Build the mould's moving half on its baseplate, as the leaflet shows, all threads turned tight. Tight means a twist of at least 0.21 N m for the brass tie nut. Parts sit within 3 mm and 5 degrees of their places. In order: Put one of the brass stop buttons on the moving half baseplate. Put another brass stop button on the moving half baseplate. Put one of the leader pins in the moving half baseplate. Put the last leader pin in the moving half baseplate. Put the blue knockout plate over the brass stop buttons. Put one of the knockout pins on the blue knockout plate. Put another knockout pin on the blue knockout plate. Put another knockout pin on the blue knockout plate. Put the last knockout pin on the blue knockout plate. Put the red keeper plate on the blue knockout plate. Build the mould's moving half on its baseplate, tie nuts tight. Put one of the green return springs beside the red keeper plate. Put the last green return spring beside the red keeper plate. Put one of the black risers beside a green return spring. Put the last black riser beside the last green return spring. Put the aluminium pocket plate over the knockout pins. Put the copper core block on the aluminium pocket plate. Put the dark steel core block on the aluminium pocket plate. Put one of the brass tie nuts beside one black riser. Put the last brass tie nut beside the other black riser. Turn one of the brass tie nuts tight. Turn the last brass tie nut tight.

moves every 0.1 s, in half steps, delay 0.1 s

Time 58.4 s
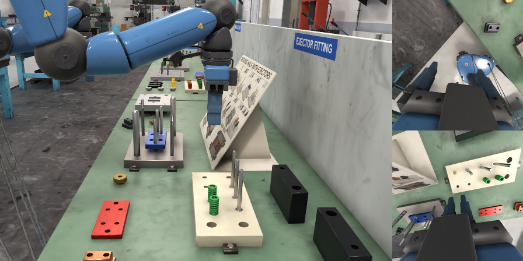C518 R508559446500600500502500400017e436517417 L397556569500600500560500420094e355520505

R539574462
R518576484
R504564496
R499544499
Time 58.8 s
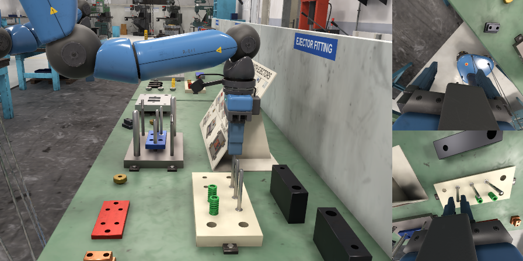C518 R518573437500600500501500400017e441516416 L397556569500600500560500420094e355520505

R500524500
R500510500
R500502500
hold
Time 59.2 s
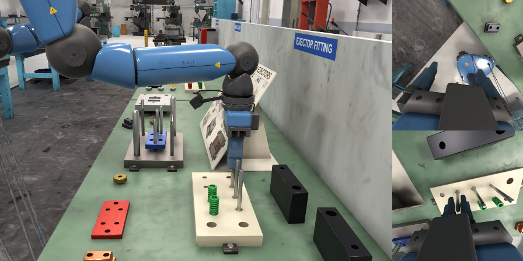C518 R518579437500600500501500400017e441516416 L397556569500600500560500420094e355520505

hold
R500500500500500500483
hold
hold
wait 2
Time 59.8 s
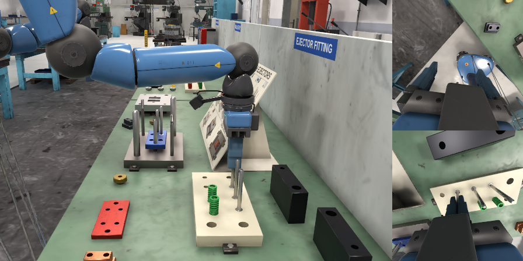C518 R518580437500600500501500400007e441516416 L397556569500600500560500420094e355520505

hold
R499490501
R499474501
R499452511
R497432530
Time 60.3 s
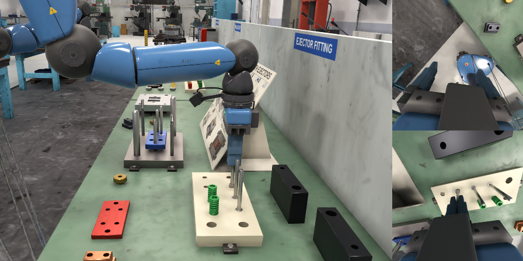C518 R518577437500600500501500400007e440516416 L397556569500600500560500420094e355520505

R493432558
R484446590
R475460609
R463474614501498501500
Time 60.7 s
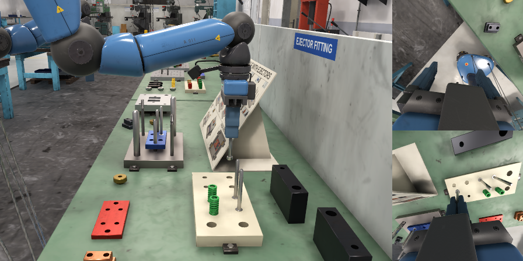C518 R516564449501600500501500400007e442515420 L397556569500600500560500420094e355520505

R451484612
R437494606501498501500
R424502598
R414506586
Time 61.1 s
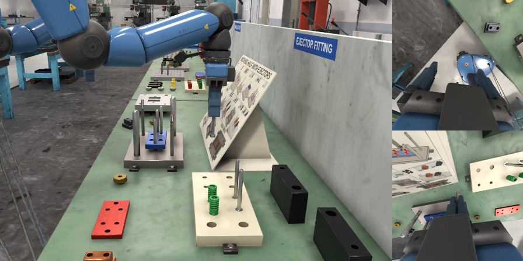C518 R505560474500600499502499400007e441514428 L397556569500600500560500420094e355520505

R404506576501498501500
R395506566
R401516552
R417532537500498500500
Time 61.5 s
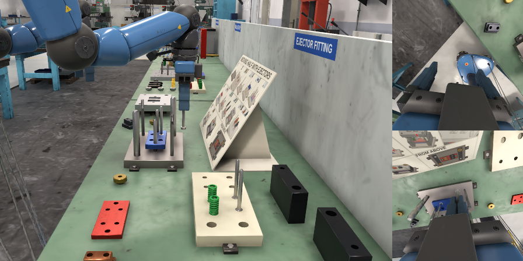C518 R485561491500600500503500400007e433515432 L397556569500600500560500420094e355520505

R442538523
R468534510
R487524504
hold
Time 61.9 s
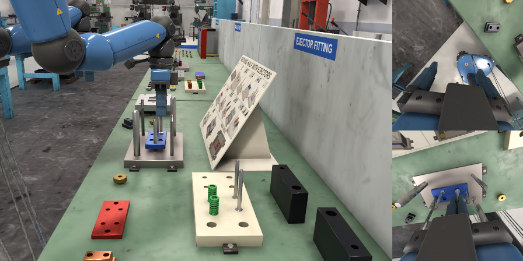C518 R471568497500600499504499400007e428516431 L397556569500600500560500420094e355520505

hold
hold
hold
R500508500
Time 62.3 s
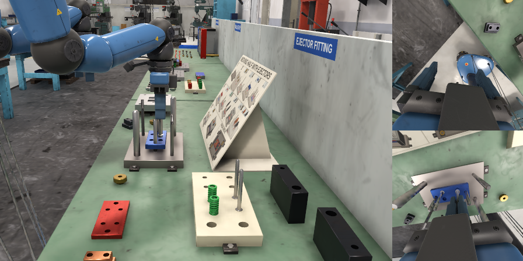C518 R471570497500600500504500400007e427516431 L397556569500600500560500420094e355520505

R503516500
R503520500
R501516501
R500510500
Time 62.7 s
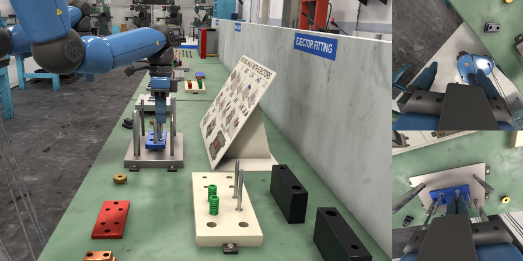C518 R471573497500600500504500400007e427516431 L397556569500600500560500420094e355520505

hold
hold
hold
R499502499500500500510
hold
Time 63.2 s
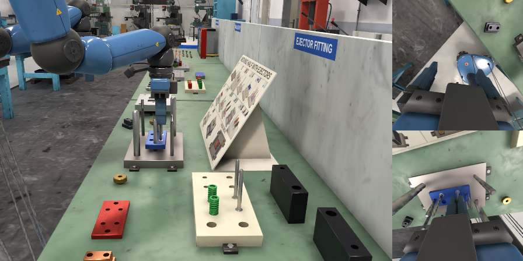C518 R471574497500600500504500400007e427516431 L397556569500600500560500420094e355520505

hold
R500500500
R500488500
R500470500
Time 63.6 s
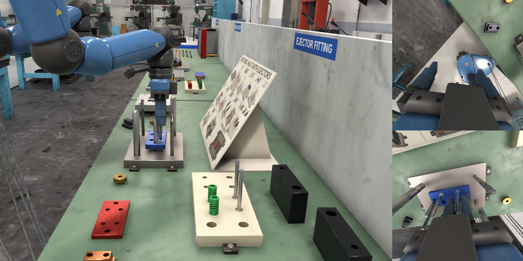C518 R471574497500600500504500400017e427516431 L397556569500600500560500420094e355520505

R503446497
R507420493
R524416479
R546434456500498500500
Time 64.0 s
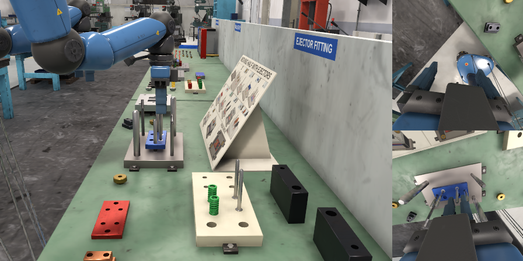C518 R472563497500600500504500400017e428516431 L397556569500600500560500420094e355520505

R566460432500496500500
R579486415500496500500
R584502405500496500500
R580508401499496501500
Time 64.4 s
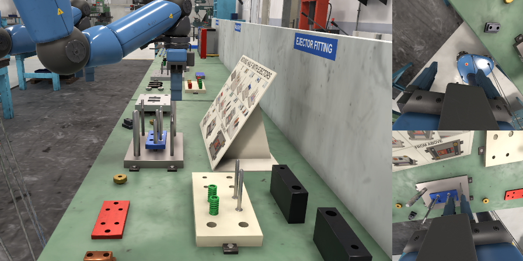C518 R485553483500600501506501400017e432516428 L397556569500600500560500420094e355520505

R574512397499494499500
R569514394499494499500
R563516391499496499500
R561516388499496499500
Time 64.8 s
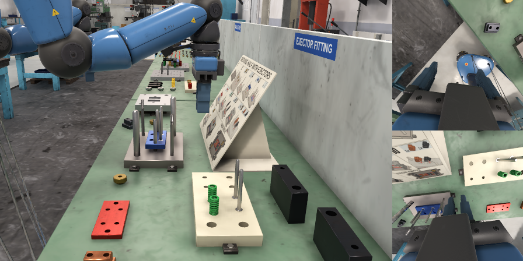C518 R502555461499600501510501401017e435517421 L397556569500600500560500420094e355520505

R555518385499496499500
R550518385499496499500
R539534397499496499500
R529558422499496499500
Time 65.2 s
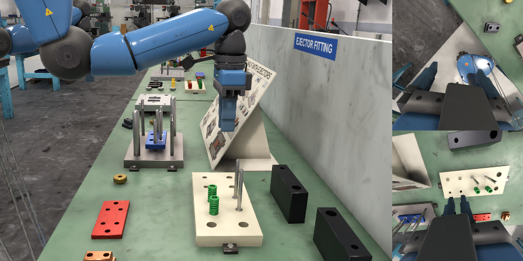C518 R514559436500600501513501401017e438516415 L397556569500600500560500420094e355520505

R516572453
R507574481
R500562494
R499542499
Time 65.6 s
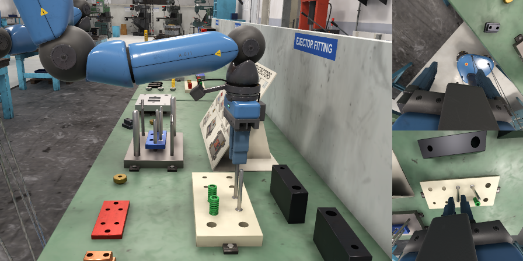C518 R518573424500600501515501401017e439516412 L397556569500600500560500420094e355520505

R500524500
hold
hold
hold
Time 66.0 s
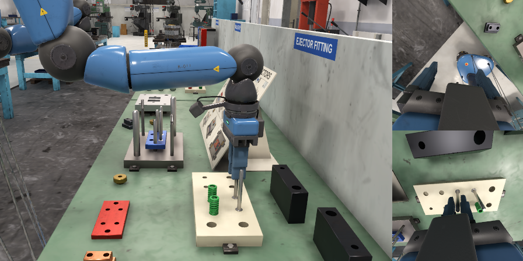C518 R518580424500600500515500401017e439516412 L397556569500600500560500420094e355520505

R499500501
R499500501500500500483
hold
hold
hold
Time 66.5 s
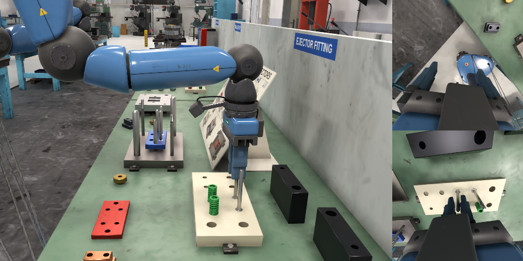C518 R518579424500600500515500401017e439517412 L397556569500600500560500420094e355520505

hold
hold
R500490500
R500474500
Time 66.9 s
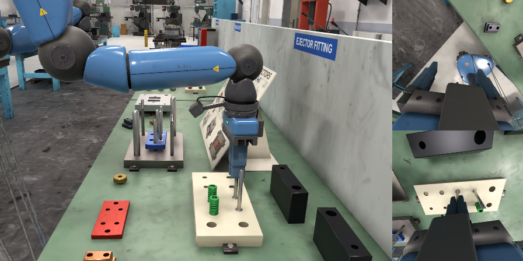C518 R518579424500600500515500401006e439517412 L397556569500600500560500420094e355520505

R487454504
R468438510
R441444521
R409464534
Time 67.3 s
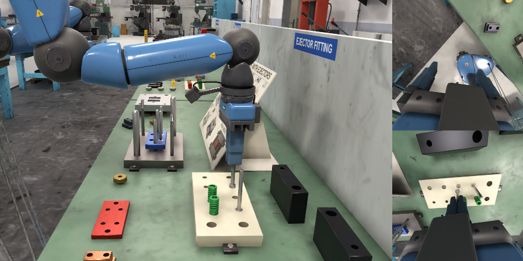C518 R515570425501600500515500401006e436517412 L397556569500600500560500420094e355520505

R389480541500502503500
R383488547501504501500
R384492551
R384494554
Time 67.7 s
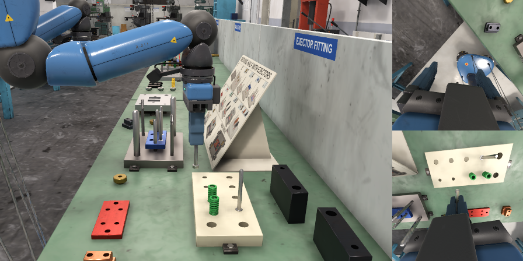C518 R493564434500600500514500401006e418520410 L397556569500600500560500420094e355520505

R387494560500502503500
R389492565500504503500
R395492571
R400492580501502501500
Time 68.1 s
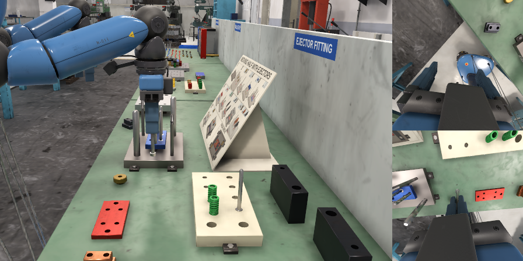C518 R468563447500600500512500401006e404520402 L397556569500600500560500420094e355520505

R409492590501504501500
R424492601501504501500
R448494612501504501500
R476494622501504501500
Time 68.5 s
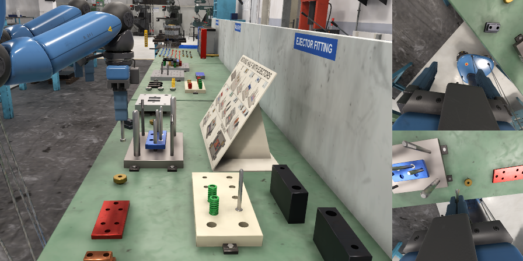C518 R449561466501600500510500400006e407520400 L397556569500600500560500420094e355520505

R507492626501504501500
R534490623501504501500
R555492612501504501500
R569498597501504501500
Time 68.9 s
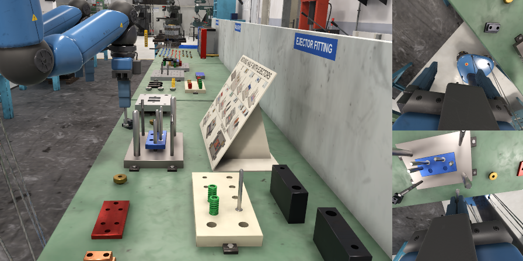C518 R449559492500600499507499400006e418519421 L397556569500600500560500420094e355520505

R566514575501504499500
R550540549
R530550527
R512542511
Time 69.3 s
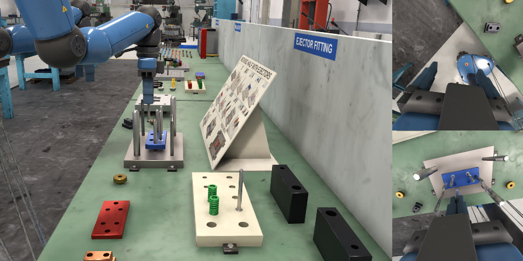C518 R462563509500600499504499400006e427514438 L397556569500600500560500420094e355520505

R503528503
hold
hold
hold
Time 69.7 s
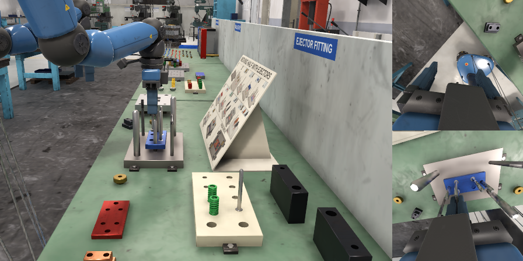C518 R464570510500600500504500400006e428514439 L397556569500600500560500420094e355520505

R499510499
R499518499
R500520497
R499516499
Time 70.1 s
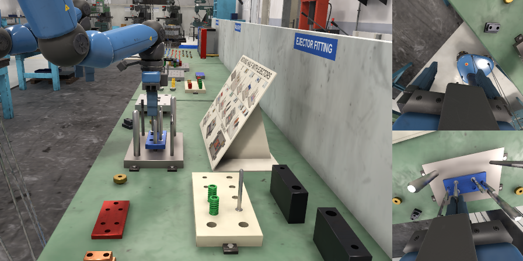C518 R464572510500600500504500400006e428514439 L397556569500600500560500420094e355520505

R499510499
hold
hold
R500502500500500500510
hold
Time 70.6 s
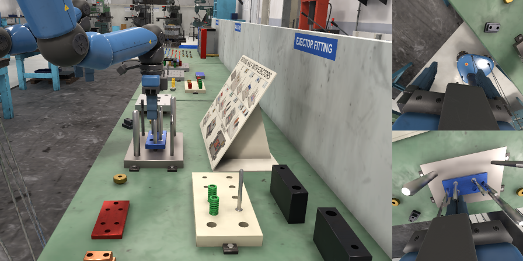C518 R464574510500600500504500400006e428514438 L397556569500600500560500420094e355520505

hold
hold
R500488500
R500470500
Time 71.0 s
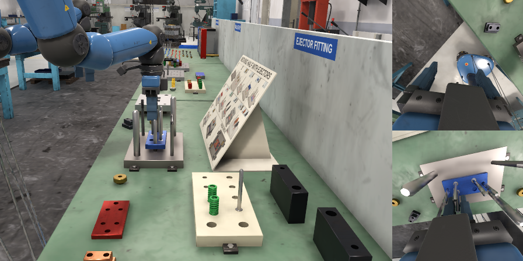C518 R464574510500600500504500400016e428514438 L397556569500600500560500420094e355520505

R501442499
R502414496
R509408481
R525422456
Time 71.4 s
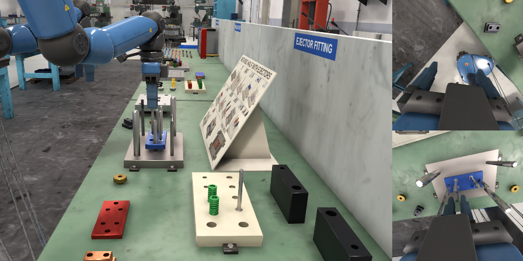C518 R464562510500600500504500400016e428514439 L397556569500600500560500420094e355520505

R540450428499500501500
R554480402
R562500387
R564510383
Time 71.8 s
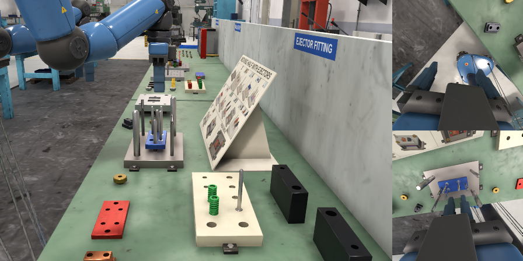C518 R472550495500600500504500400016e429516432 L397556569500600500560500420094e355520505

R565512384
R564508386
R564506386
R564504383
